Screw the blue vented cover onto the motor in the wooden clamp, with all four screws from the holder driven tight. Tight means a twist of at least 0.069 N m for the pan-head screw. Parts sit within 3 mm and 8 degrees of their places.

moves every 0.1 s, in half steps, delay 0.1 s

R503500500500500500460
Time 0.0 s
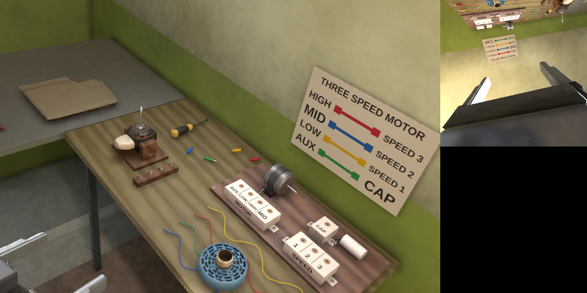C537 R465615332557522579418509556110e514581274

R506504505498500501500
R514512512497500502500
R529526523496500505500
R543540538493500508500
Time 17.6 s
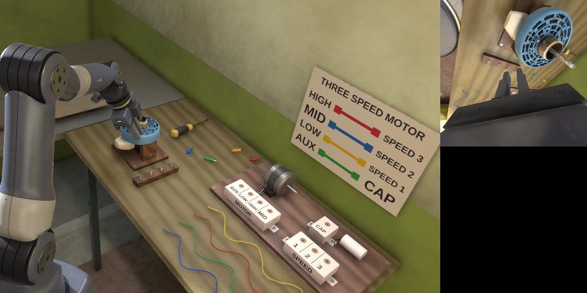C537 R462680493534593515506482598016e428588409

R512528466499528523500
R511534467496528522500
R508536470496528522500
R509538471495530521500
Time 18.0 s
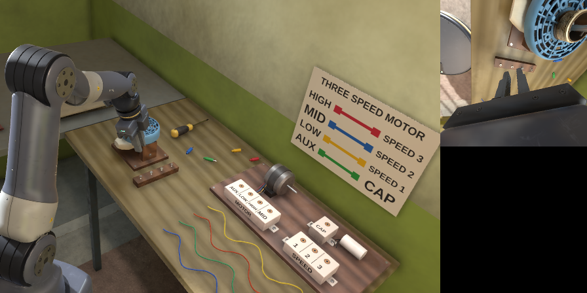C537 R464687486519598508530486594016e432588409

R509540471495528521500
R506544474496526518500
R505548476496522515500
R505548484495516511500
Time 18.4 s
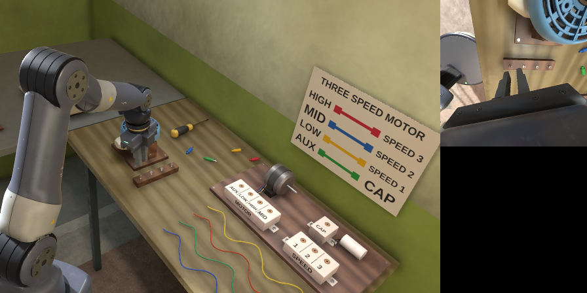C537 R466696480505600502551495586016e437590412

R503542490498508507500
R502528496
R500514497
R499504498
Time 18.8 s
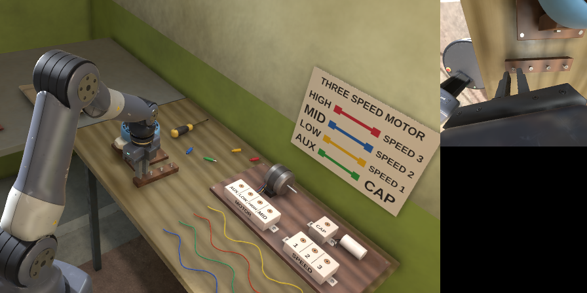C537 R466705478500600500558500582016e440593417

R500502500
R500500500
hold
hold
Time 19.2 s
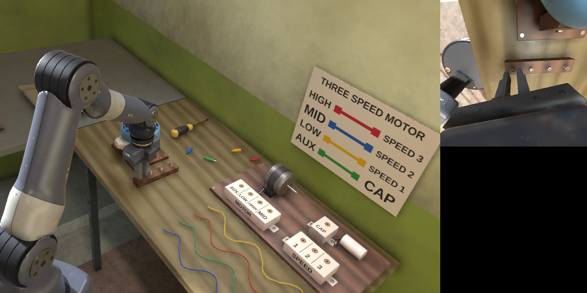C537 R466706478500600500558500582016e440593417

R501508502
R500516503
R500516503
R500510500
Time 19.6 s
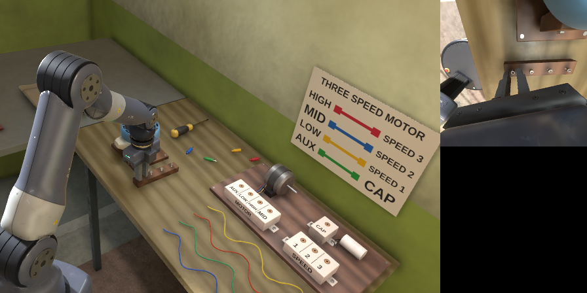C537 R466708479500600500558500582016e441594418

hold
R499502498
R500500500500502500484
hold
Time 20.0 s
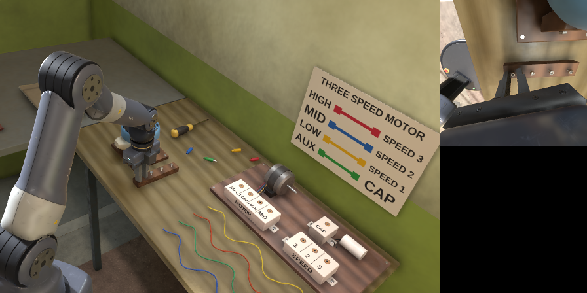C537 R466709479500600500558500582016e441595419

hold
hold
hold
hold
R500486497
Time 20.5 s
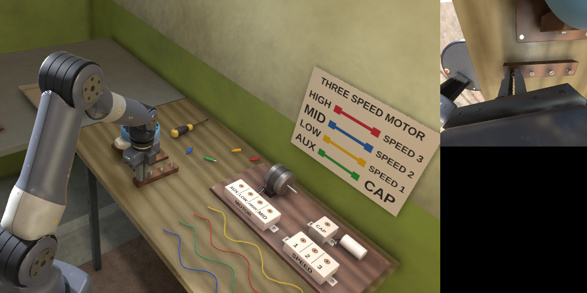C537 R466709479500600500558500581008e441595419

R499470498
R499450506500508500500
R497440512500518500500
R494444519500528500500
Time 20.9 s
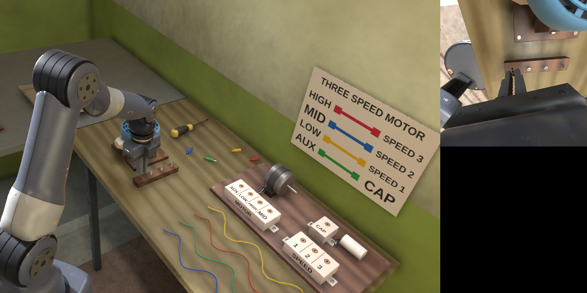C537 R466701480500600500562500579008e440593417

R492452526500534500500
R493458528501536502500
R493458528501536502500
R493460528500536500500
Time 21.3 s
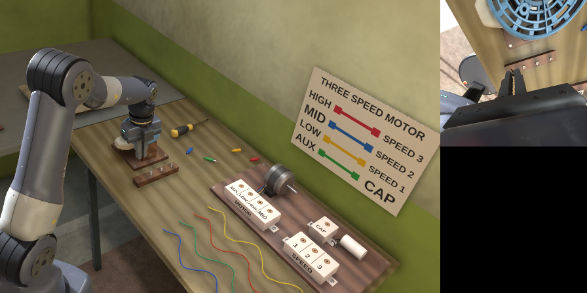C537 R464691485500600500580500560008e438592415

R493460528500536500500
R493464528501536502500
R492468530501536502500
R490474534500536500500
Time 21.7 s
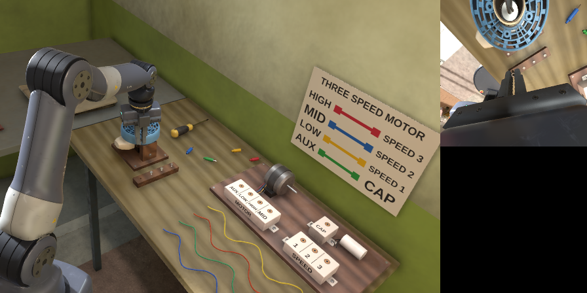C537 R463683492500600500593500536008e437593417

R490480537500536500500
R489484543501536502500
R489490543501534502500
R489494540500532500500
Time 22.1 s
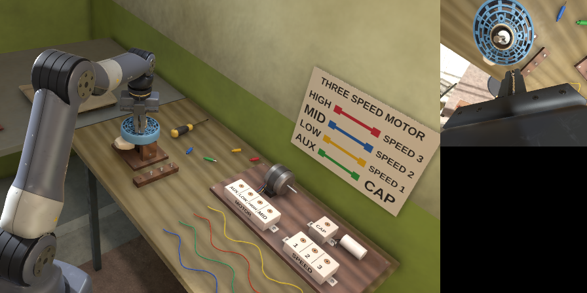C537 R460679501500600500600500509008e437595422

R490498534500526500500
R494508522503516500500
R497514510503510500500
R500512503
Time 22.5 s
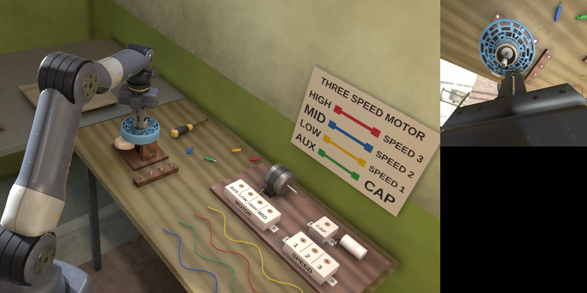C537 R458679507500600500600500493008e437599428

R500508500
R499504498500500500500
R500502497
hold
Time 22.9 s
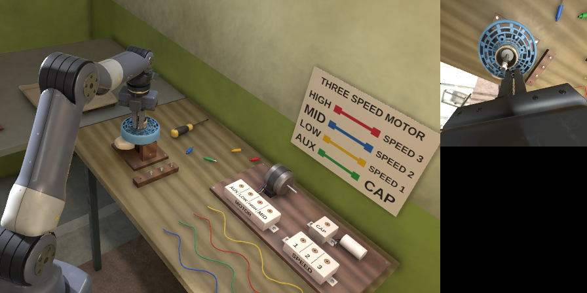C537 R458681508500600500600500491008e437600429

hold
hold
R500502497
R498506494
R498508494
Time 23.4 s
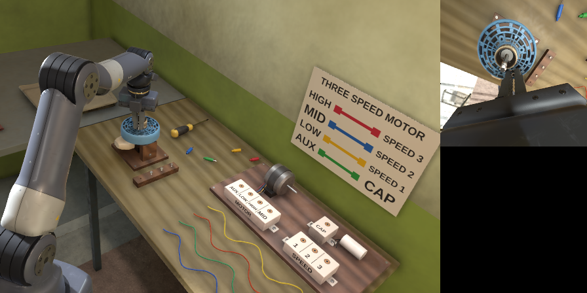C537 R458682508500600500600500491008e437600429

R498508494
R498510494
R497508492
R498508497
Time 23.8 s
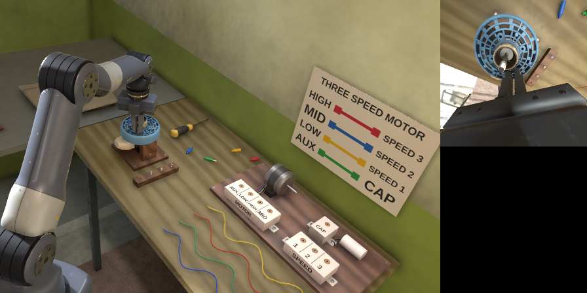C537 R458684507500600500600500491008e437600428

R500512500
R501514504
R501516509
R501514512
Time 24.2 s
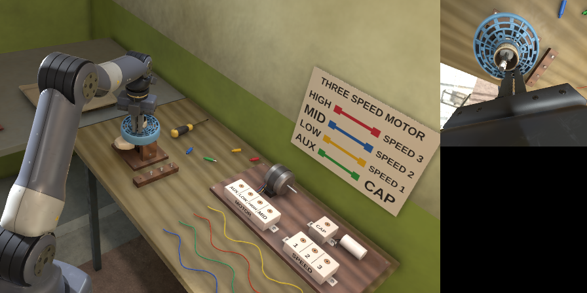C537 R458684507500600500600500491008e437600429

R501512512
R502508506
R503502500
R502496499
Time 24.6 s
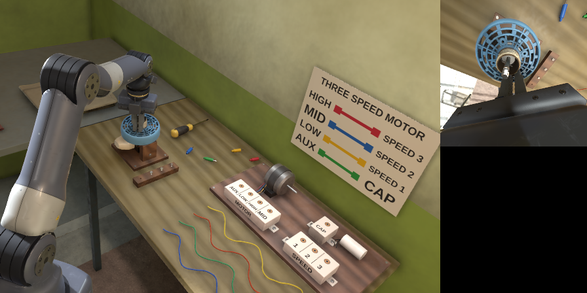C537 R458685509500600500600500491008e437601430

R500490497
R500490497
R500490497
hold
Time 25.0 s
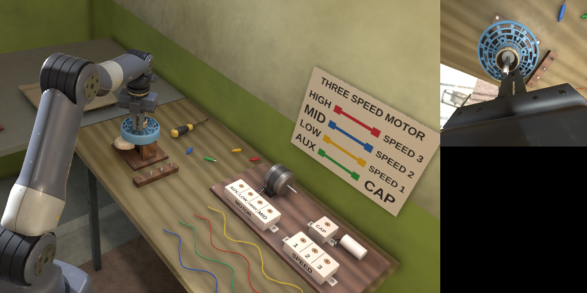C537 R458684509500600500600500491008e437601430

R500496500
hold
hold
hold
R500498497507500500500
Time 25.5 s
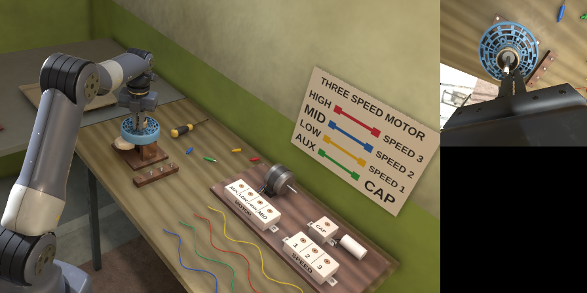C537 R458683509500600500600500491008e437601430

R500500497516500498500
R500500500526500498500
R500498500535500497500
R500498500536500496500
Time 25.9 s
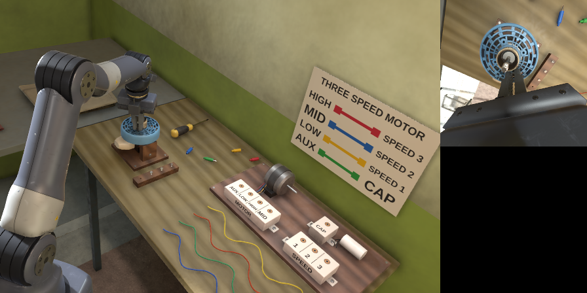C537 R458683509501599511600500491008e436597425

R500498500535500497500
R500500500534500495500
R500498500529500496500
R500498500520500497500
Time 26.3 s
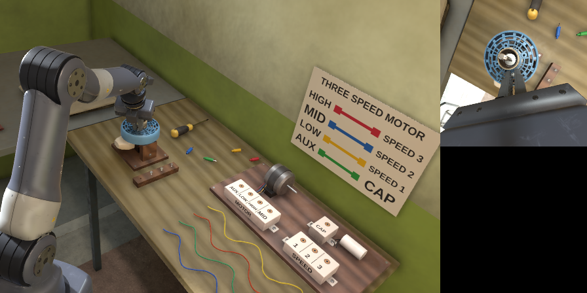C537 R458684510504593537600500490008e434591415

R502498499513500498500
hold
R500500497503500500500
hold
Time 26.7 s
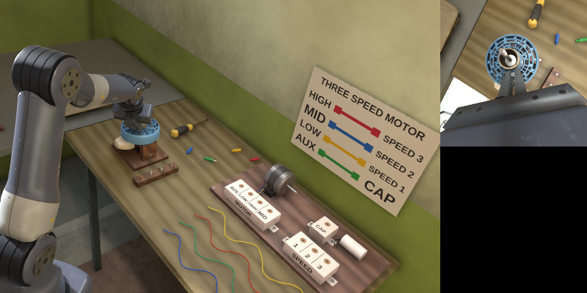C537 R458684510505588547600499490008e433589411

hold
R500498500
hold
hold
R502502499
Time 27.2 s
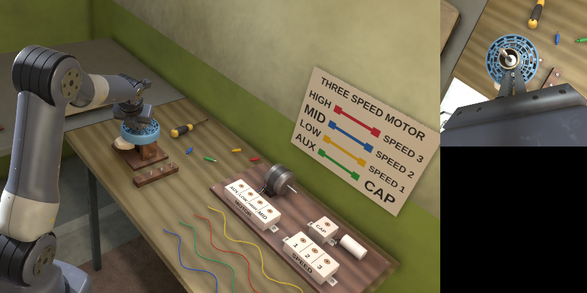C537 R458684510505588548600500490008e433589411

R503504500
R503504500
R500504500
R499504498
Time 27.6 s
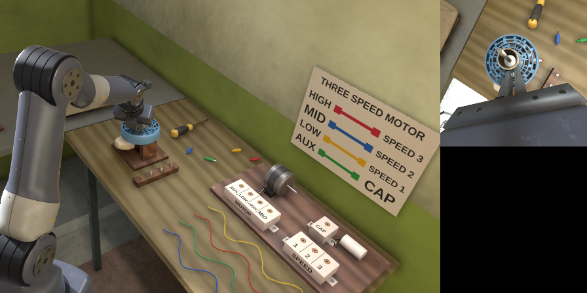C537 R458685510505588548600500490008e434590412

R499504498498500501500
R500504497488500501500
R500502497480500503500
R500502497472500503500
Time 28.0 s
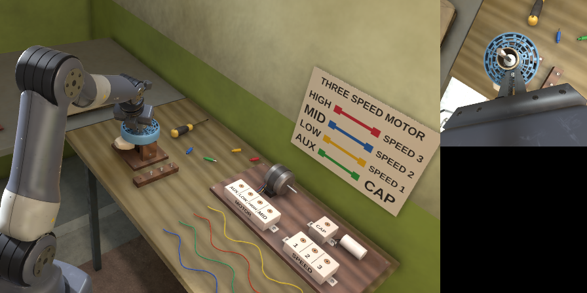C537 R458686510504590542600500490008e434590413

R499502496470500502500
R499502496468500504500
R499502496468500504500
R501500494470500502500
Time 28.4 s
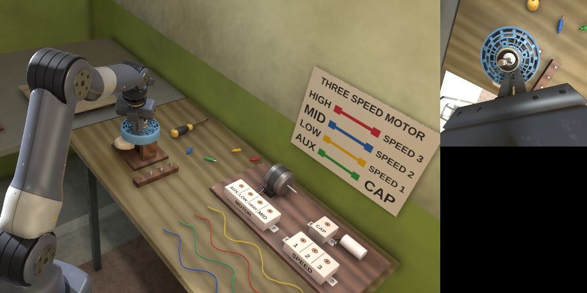C537 R458686510502598520600500491008e435594421

R500500493475500503500
R500500493480500503500
R499500491484500502500
R500500493491500501500
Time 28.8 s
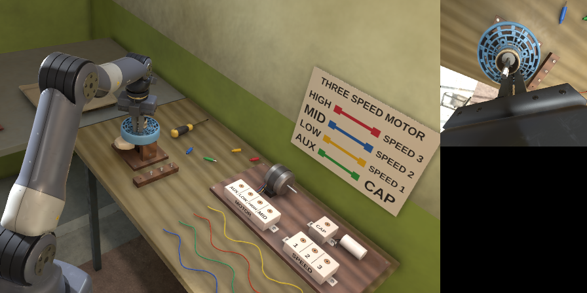C537 R458686509501600504600500491008e437600429

hold
R499500496
R500498497500500500500
hold
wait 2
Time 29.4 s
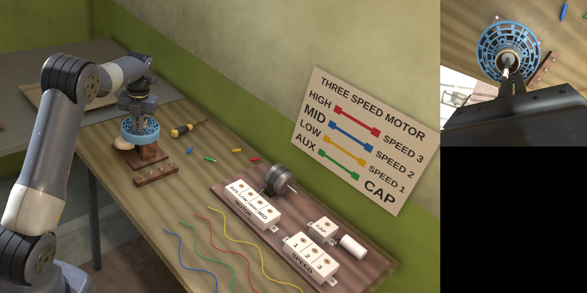C537 R458686509500600500600500491008e437601430

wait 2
R499498496
R500498493
hold
R500498493
hold
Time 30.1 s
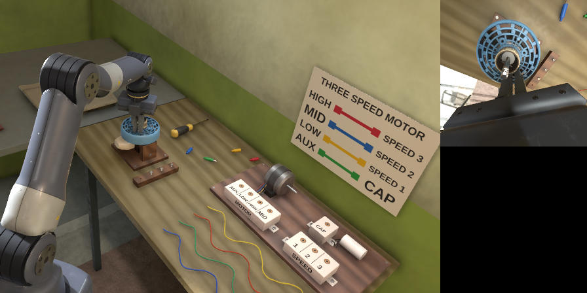C537 R458686509500600501600500491008e437601430

hold
R501500494
hold
hold
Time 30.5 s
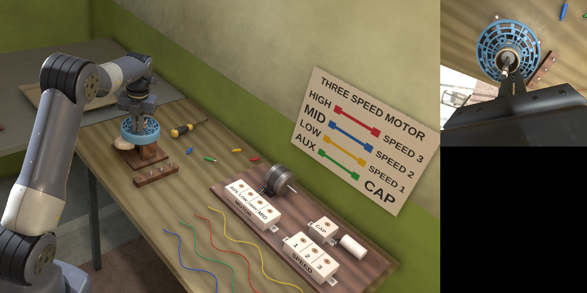C537 R458686509500600501600500491008e437601430

R500500497
R501500502
R500500503
R500502503
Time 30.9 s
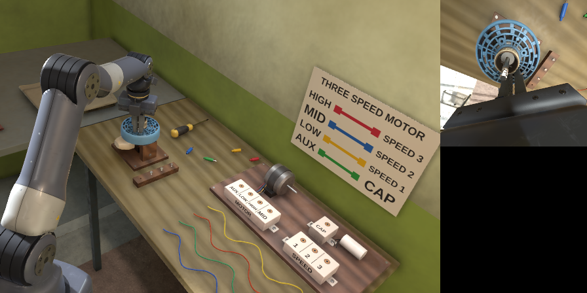C537 R458686509500600500600500491008e437601430

R500502500
R502502499
R500502497
hold
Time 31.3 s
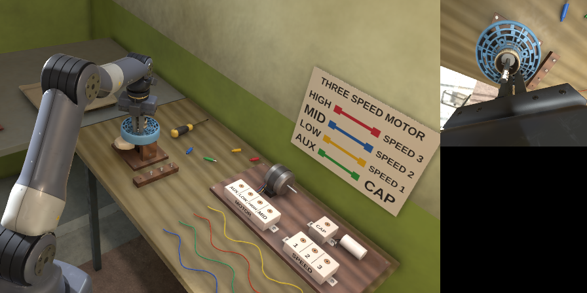C537 R458687509500600500600500491008e437601431

hold
R500500497500500500510
R500500497500500500506
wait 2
R499498496
R499498491
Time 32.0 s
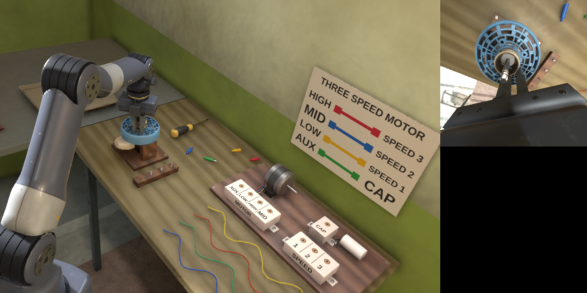C537 R458687509500600500600500491014e437601431

hold
hold
hold
hold
R502496499500500500487
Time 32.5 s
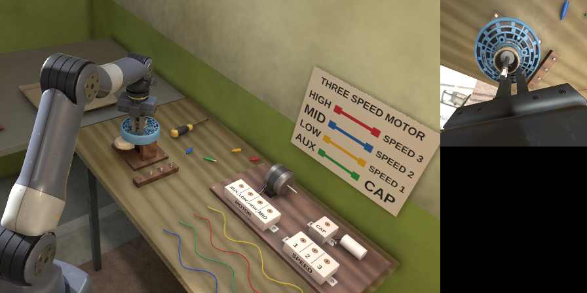C537 R458687508500600500600500491014e437601430

hold
hold
hold
hold
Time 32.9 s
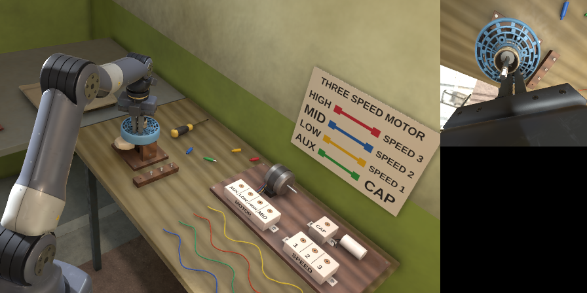C537 R458686508500600500600500491008e437601430

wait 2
R500500497500504500500
R499500498500526500500
R499500498500544500500
R499500498501536502500
R499500498501518502500
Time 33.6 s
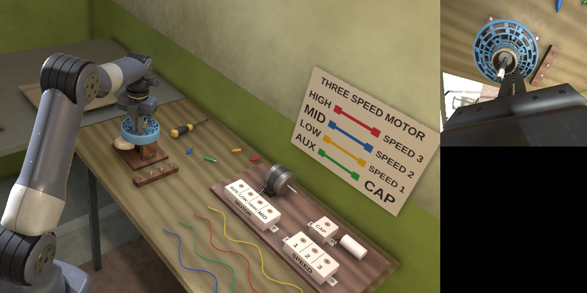C537 R458686508500600500597500478008e437601430

R499498498500508500500
R500496497
R500494497
hold
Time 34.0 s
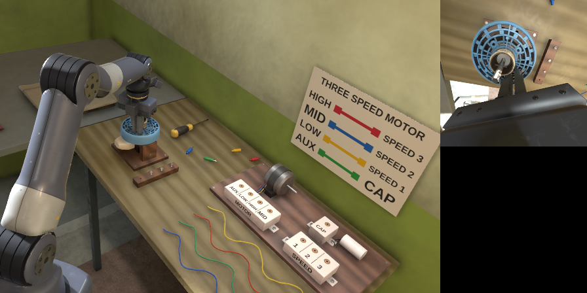C537 R457686508500600500594500465008e437601430

hold
R499496498500514500500
R499498498500526500500
R499498498500522500500
R499498498500512500510
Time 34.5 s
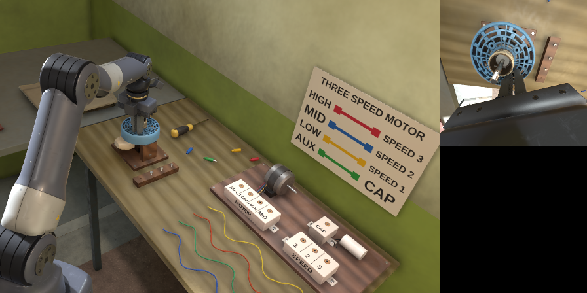C537 R457686508500600500591500458008e437601430

R499498498500504500506
hold
hold
R500498497
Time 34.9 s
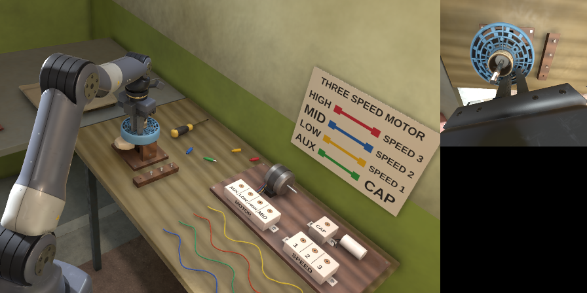C537 R457686508500600500587500451014e437601430

R501488494
R503474490501502502500
R507466480503506500500
R512468466500512500500
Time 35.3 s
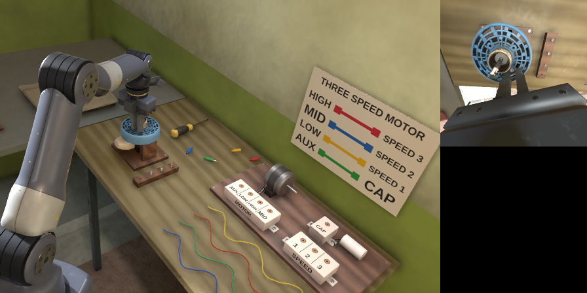C537 R457684508500600500587500451014e437600429

R526484451500522500500
R536506441500532500503
R538526440500536500500
R534540448500534500500
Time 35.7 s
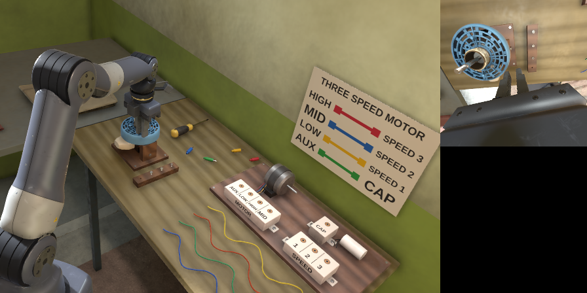C537 R464681496500600500576500435017e437595421

R530552456500534500500
R525562460500534500500
R519560469500528500500
R515556477500520500500
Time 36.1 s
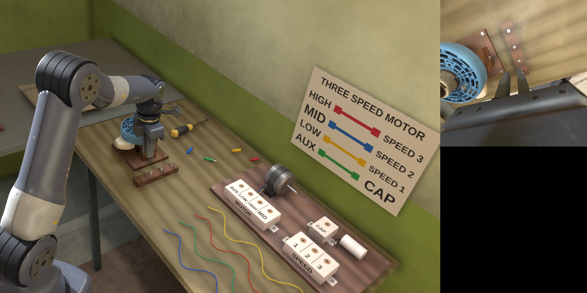C537 R470694487500600500557500418017e440594418

R508548487500512500500
R502542493500506500500
R500528497
R500512497
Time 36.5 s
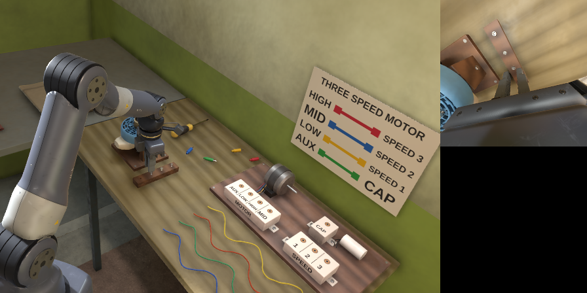C537 R471703485500600500550500413017e443596421

R500504497
hold
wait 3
R502508499
R502516499
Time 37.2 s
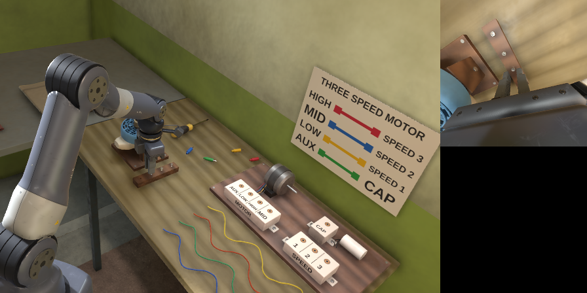C537 R471705485500600500550500413017e443597422

R502518499
R502510499
R502504499
hold
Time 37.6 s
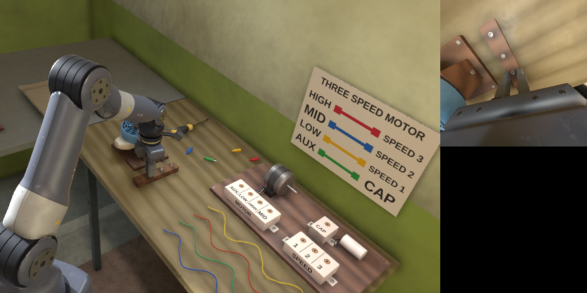C537 R472708485500600500550500413017e444598423

R499500498500500500484
hold
hold
hold
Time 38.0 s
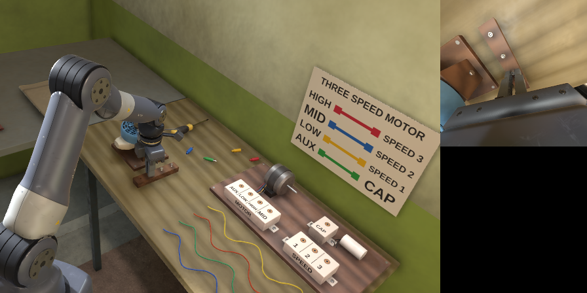C537 R472709485500600500550500413008e444598423

hold
hold
R502484499
R500468500502502499500
R494446505502506499500
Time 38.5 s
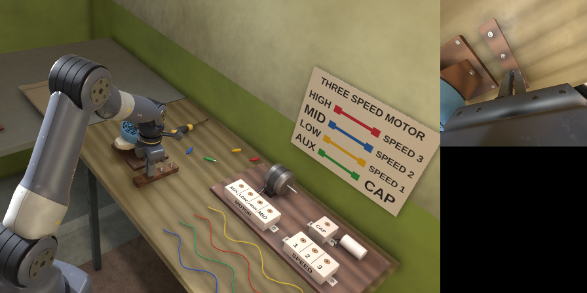C537 R472709485500600500550500413008e444598423

R485426513500512500500
R472412526498522501500
R461412535501530502500
R453422544501532502500
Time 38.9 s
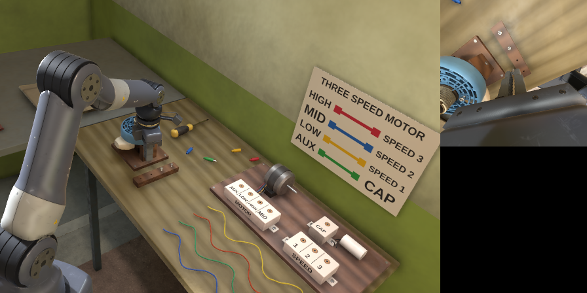C537 R470695487501600500543500410008e440594419

R446434552501534502500
R437458563501534502500
R433480571501534502500
R446492572500532500500
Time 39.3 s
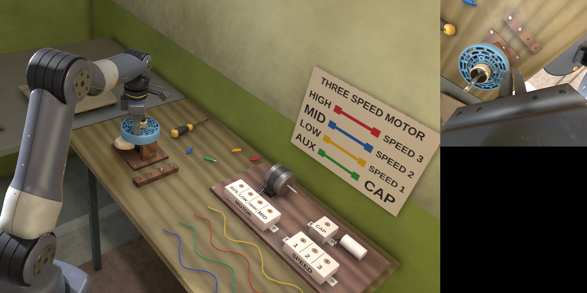C537 R457678500500600500516500401008e435595421

R464494566501528502500
R488498555501522502500
R503504542501514502500
R509510526503508500500
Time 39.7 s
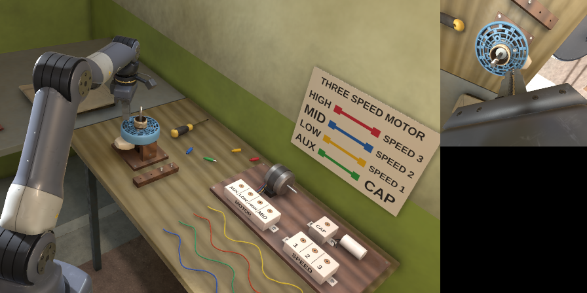C537 R448677514500600499495499400008e433602433

R507514512502504499500
R502514503500502500500
R500510500
hold
